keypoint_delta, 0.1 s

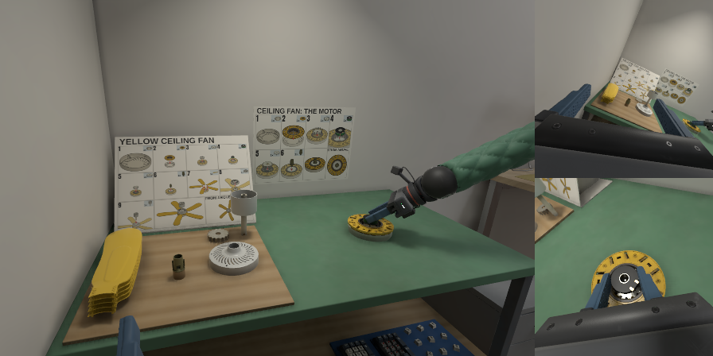R 331 361 826, -67 65 35, 47 0 89, 45. L -161 203 166, -37 -8 93, 92 -20 35, 110. Base. Camera 416, 1 29 96, 100 -3 0

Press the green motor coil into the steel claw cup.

R499505501495502485509502512 L500500500500500500500500500 B500500500
